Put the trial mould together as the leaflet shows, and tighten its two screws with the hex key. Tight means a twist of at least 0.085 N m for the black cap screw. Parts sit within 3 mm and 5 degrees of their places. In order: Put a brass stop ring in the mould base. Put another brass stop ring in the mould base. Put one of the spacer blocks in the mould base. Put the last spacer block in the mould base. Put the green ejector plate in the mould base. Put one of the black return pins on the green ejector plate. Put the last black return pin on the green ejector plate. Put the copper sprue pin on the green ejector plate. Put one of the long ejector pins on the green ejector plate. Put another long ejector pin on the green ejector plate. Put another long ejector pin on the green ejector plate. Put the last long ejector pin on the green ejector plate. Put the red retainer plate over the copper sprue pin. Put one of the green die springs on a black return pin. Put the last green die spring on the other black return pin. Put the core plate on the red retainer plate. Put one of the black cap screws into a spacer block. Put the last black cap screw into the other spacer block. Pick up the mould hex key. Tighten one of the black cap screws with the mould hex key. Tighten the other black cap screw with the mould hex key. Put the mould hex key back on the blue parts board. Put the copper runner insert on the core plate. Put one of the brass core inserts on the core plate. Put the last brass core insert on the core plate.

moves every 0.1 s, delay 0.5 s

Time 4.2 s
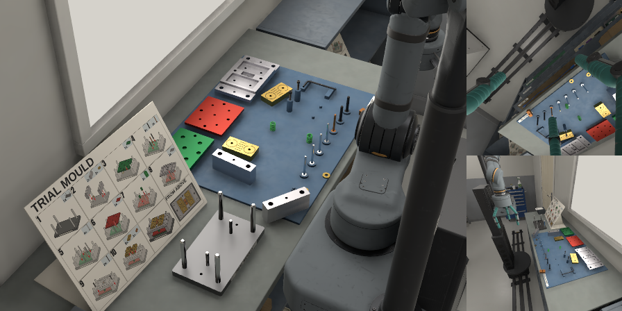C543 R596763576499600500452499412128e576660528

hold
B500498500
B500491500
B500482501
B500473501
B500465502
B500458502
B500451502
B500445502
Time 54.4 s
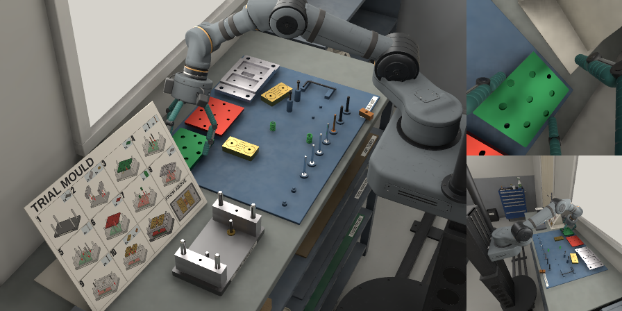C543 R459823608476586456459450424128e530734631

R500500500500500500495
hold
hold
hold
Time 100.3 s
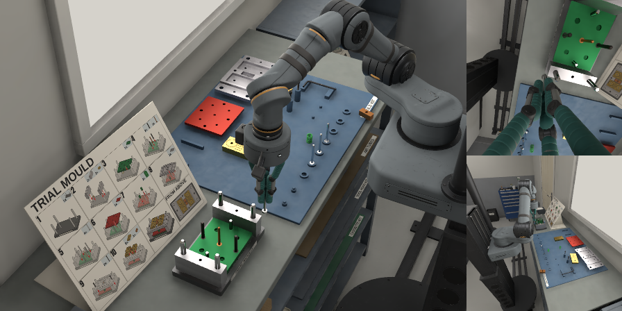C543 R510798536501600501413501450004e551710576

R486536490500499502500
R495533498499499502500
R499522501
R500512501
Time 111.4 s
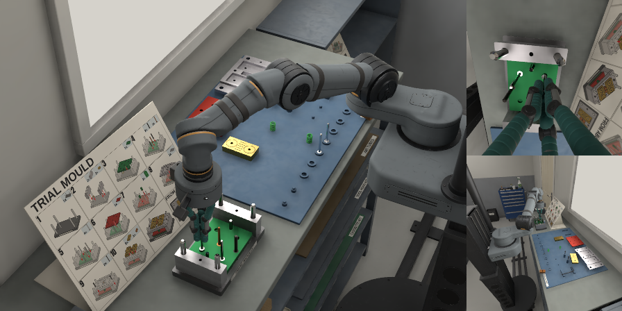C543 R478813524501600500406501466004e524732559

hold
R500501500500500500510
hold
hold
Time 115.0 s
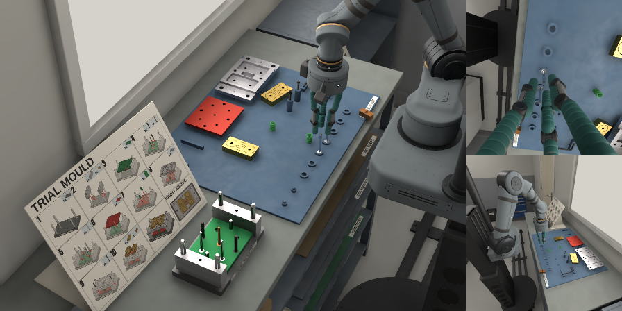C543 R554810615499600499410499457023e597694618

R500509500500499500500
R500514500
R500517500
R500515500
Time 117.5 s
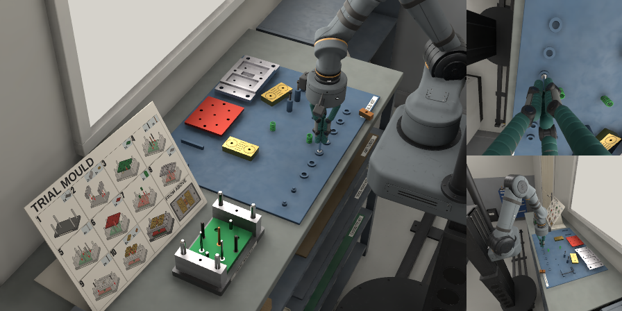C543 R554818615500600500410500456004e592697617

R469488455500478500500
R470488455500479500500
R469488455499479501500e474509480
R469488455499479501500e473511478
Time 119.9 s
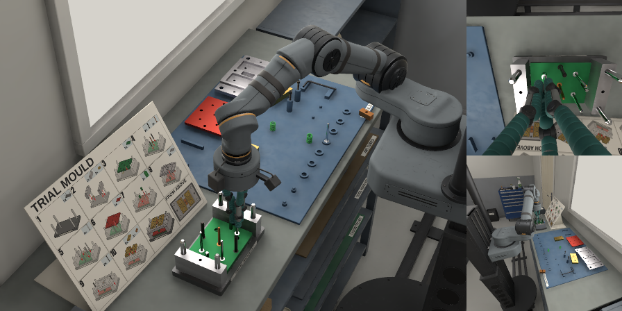C543 R498811533501600500524500403004e540720571

R500505500
R500505500
R500506500
R500506500
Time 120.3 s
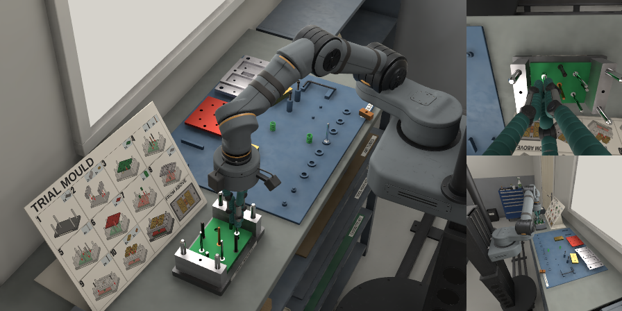C543 R498811533501600500524500403004e540719571

R500505501
hold
hold
hold
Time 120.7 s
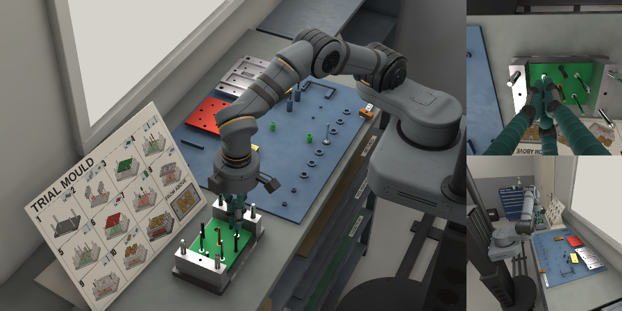C543 R498813533501600500524500403004e540721571

hold
R500500500500500500510
hold
hold
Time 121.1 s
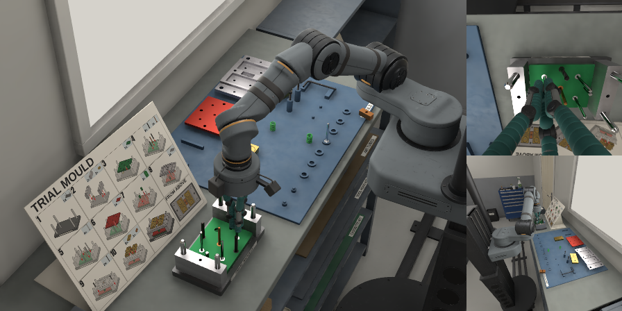C543 R498815533501600500524500403004e540721571

R500500500
hold
R500493500
R500484500
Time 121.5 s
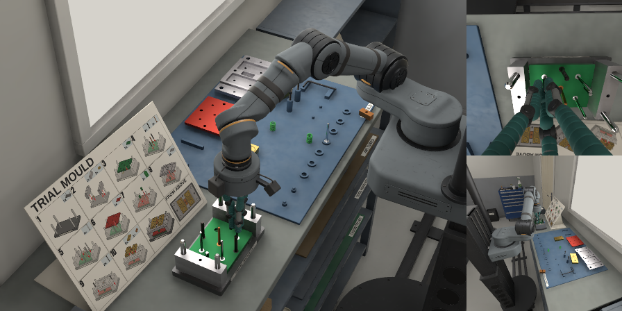C543 R498815534501600500524499403010e540721571

R502472503
R506462507500499500507
R514468521
R524483536501499500500
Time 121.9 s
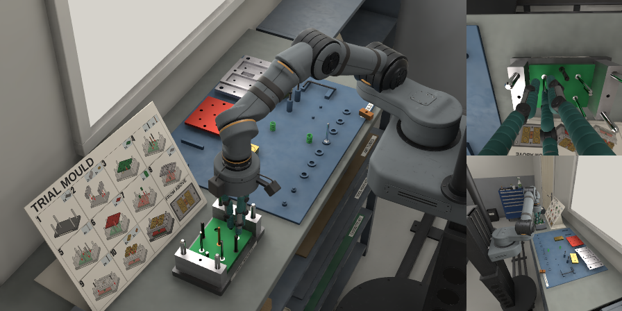C543 R498814534501600500524500403016e540721571

R530495544
R531502546501499499500
R530505545500498499500
R530505545500498499500
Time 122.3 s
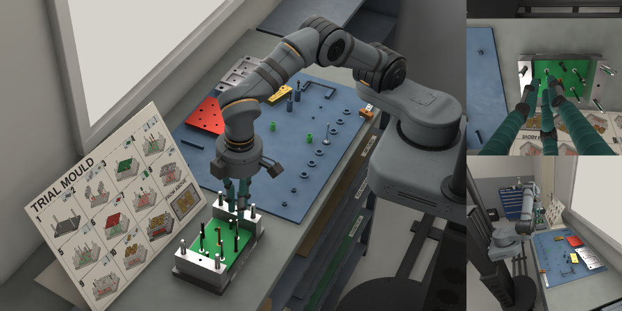C543 R500801536500600499525499403020e543715573

R531504546
R531504546501499499500e532490527
R531504545501498499500
R531505545
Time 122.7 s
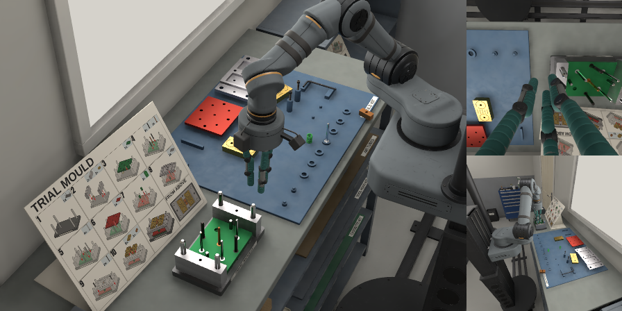C543 R512799555499600500526500404023e555706587

R530505545501499499500
R529505546501498499500
R530504546
R531504545500499499500
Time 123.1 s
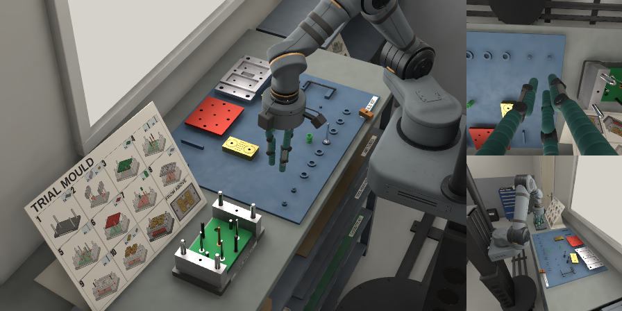C543 R526801575499600500528500404023e570700600

R530504545
R530505545501499500500
R529506543501498500500
R527507540
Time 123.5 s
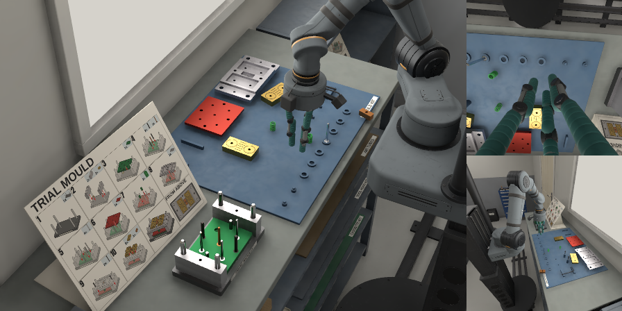C543 R540804595499600500531500405023e583695611

R518510529
R510512516
R504509506
R501503502
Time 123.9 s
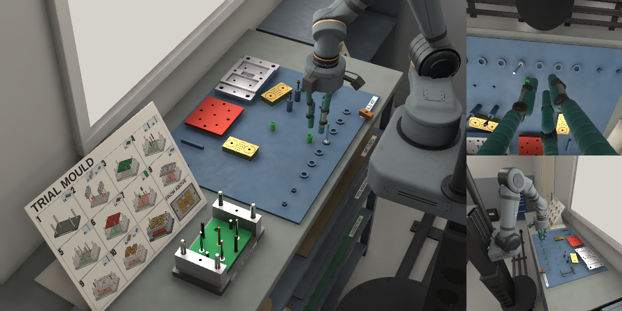C543 R553806615499600499533500406023e596691619

hold
hold
hold
hold
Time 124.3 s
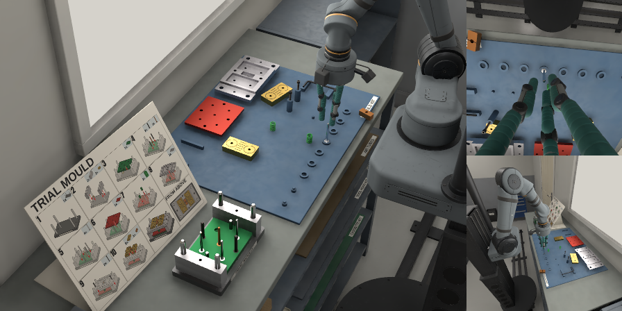C543 R561810626499600499534500406023e600691623

R499504499500499499500
R498509498
R498514499500500499500
R500517500e489509499
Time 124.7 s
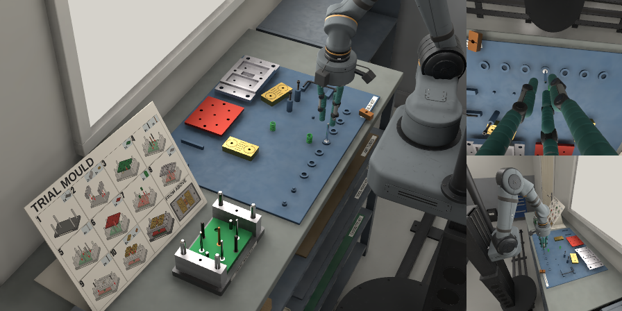C543 R561810626499600500534500406023e600691623

R500515500
R501510499
R500505500
hold
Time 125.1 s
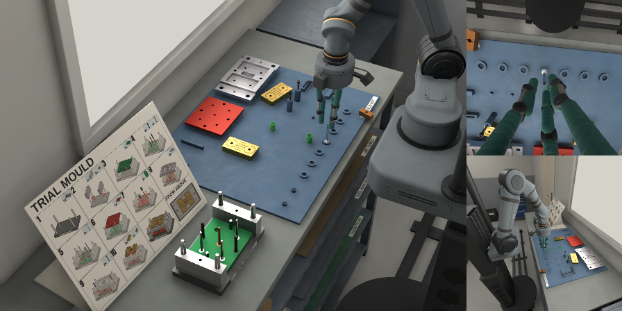C543 R560813626500600500534500406023e598692623

R501500500
R501500500500500500477
hold
hold
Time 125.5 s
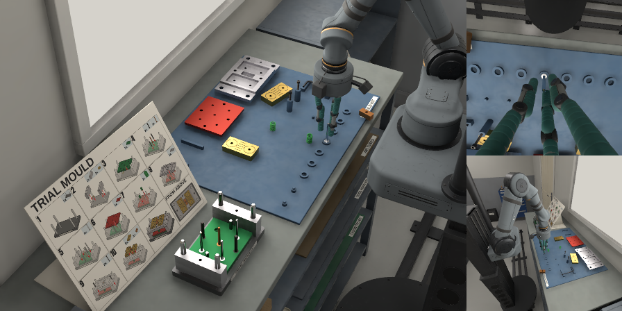C543 R560819626501600500534500406023e593696623

hold
hold
hold
hold
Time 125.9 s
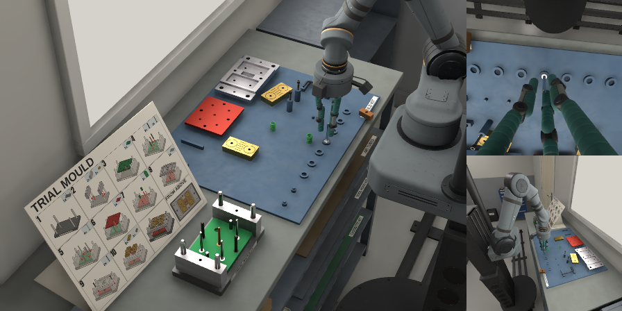C543 R560819626501600500534500406017e593696623

hold
hold
hold
R500491499
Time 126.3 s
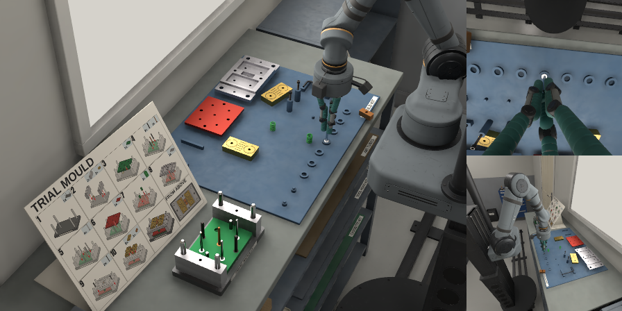C543 R560819626501600500534500406005e593696623

R498482497500499500500
R489477487500495500500
R479477476500491500500
R470483466500487500500
R465491459500485499500
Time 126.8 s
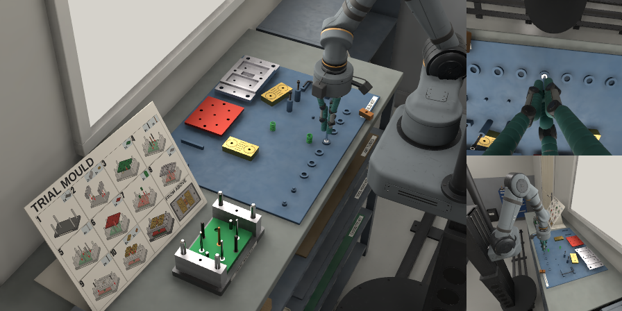C543 R560819626501600500534500406004e593696623

R464495457500484500500
R464495457499484500500
R464494458499484501500
R464495458499484501500
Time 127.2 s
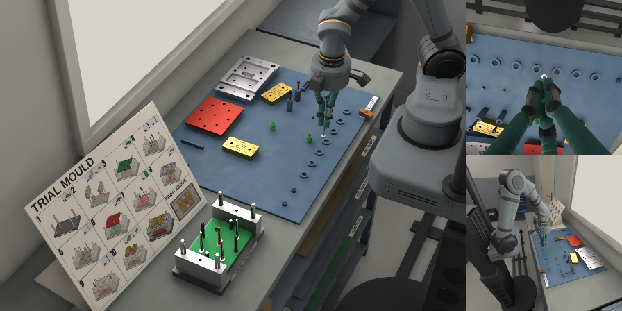C543 R556810620500600500541500409004e596692621

R464495458499484501500
R463495458500484501500e470514477
R464495458500484501500
R465495458499484501500
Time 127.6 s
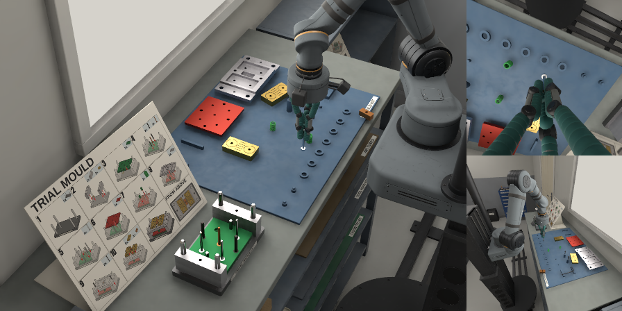C543 R540806602501600501561500421004e583694614

R463494458499483501500
R463495458500484501500
R464495458500484501500
R464495458500484501500
